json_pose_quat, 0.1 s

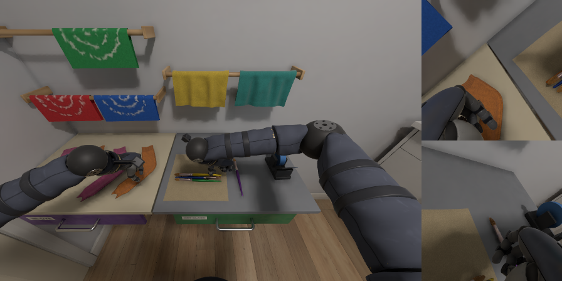R 519 -33 839, 0 0 -100, 64 -77 0, 14, tips 18 26 106, 18 67 108, 6 44 74, -10 40 66, -22 39 59. L 467 271 878, 0 0 -100, -100 0 0, 7, tips 15 -31 124, 15 -63 126, 6 -43 74, -10 -40 66, -21 -39 59. Base. Head 0 39. Camera 136 0 1316, 78 0 -63, 0 -100 0
{"right": {"position": [0.519, -0.033, 0.839], "rotation": [0.001, -0.941, -0.339, 0.000], "gripper": 0.014, "thumb": [0.018, 0.026, 0.106], "index": [0.018, 0.067, 0.108], "middle": [0.006, 0.044, 0.074], "ring": [-0.010, 0.040, 0.066], "little": [-0.022, 0.039, 0.059]}, "left": {"position": [0.467, 0.271, 0.878], "rotation": [0.001, -0.707, 0.708, 0.000], "gripper": 0.007, "thumb": [0.015, -0.031, 0.124], "index": [0.015, -0.063, 0.126], "middle": [0.006, -0.043, 0.074], "ring": [-0.010, -0.040, 0.066], "little": [-0.021, -0.039, 0.059]}, "base": [0.000, 0.000, 0.000], "head": [-0.001, 0.681]}

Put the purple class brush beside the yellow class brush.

{"right": {"position": [0.520, -0.051, 0.840], "rotation": [-0.003, -0.963, -0.269, 0.002], "little": [-0.021, 0.039, 0.059]}, "left": {"ring": [-0.010, -0.040, 0.065], "little": [-0.021, -0.039, 0.060]}}
